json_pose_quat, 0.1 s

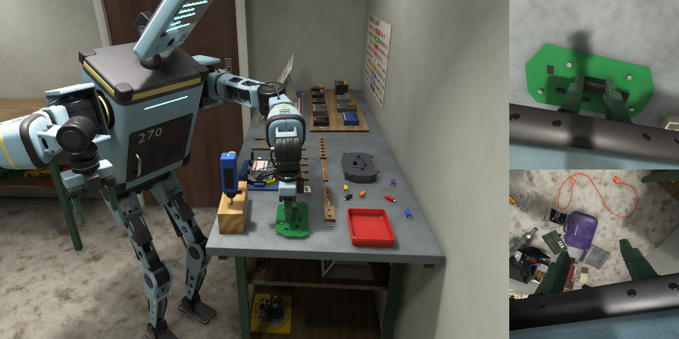R 352 -376 144, 1 0 -100, 17 99 0, 70. L 619 58 25, 0 1 -100, -59 81 0, 27. Base. Camera 1211 -695 650, -62 65 -44, 74 68 -4
{"right": {"position": [0.352, -0.376, 0.144], "rotation": [0.003, 0.085, 0.996, 0.002], "gripper": 0.070}, "left": {"position": [0.619, 0.058, 0.025], "rotation": [0.002, -0.310, 0.951, 0.002], "gripper": 0.027}, "base": [0.000, 0.000, 0.000]}

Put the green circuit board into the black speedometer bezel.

{"left": {"position": [0.619, 0.058, 0.032], "rotation": [0.003, -0.309, 0.951, 0.002], "gripper": 0.000}}
